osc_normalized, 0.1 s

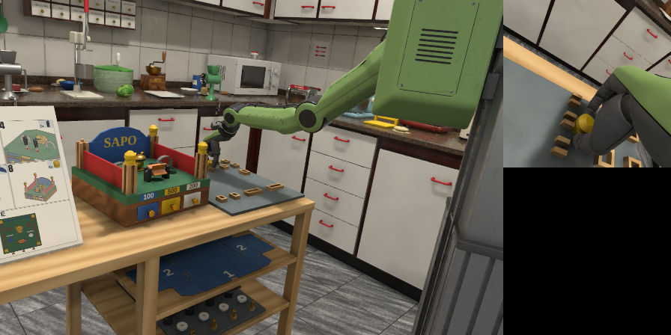R 674 -385 829, 0 0 -100, 86 -51 0, 14, tips 15 26 124, 15 67 126, 6 43 74, -10 40 66. Base. Camera 67 833 1225, 33 -90 -28, -92 -38 12

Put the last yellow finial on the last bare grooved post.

[0.000, 0.000, 0.000, 0.000, 0.000, 0.000, 0.83, 0.000, 0.007, 0.000, 0.003, -0.010, 0.000, 0.000, 0.000, 0.000, 0.000, 0.000, 0.000, 0.000, 0.000, 0.000]
